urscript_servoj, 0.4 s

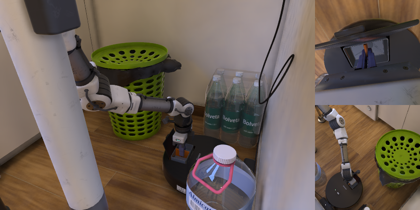R joints -31 32 83 60 -34 -68 -126, 697 -105 80, 0 0 -100, 100 0 0, 5. Torso joints 288. Camera -31 -347 745, 79 38 -49, 42 -91 -4
servoj([-0.5450, 0.5541, 1.4451, 1.0432, -0.5987, -1.1864, -2.2003])
rq_move(244)
set_torso([0.288])

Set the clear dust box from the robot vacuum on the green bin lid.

servoj([-0.6916, 0.5681, 1.5023, 1.2993, -0.5801, -1.3765, -2.2438])
rq_move(255)
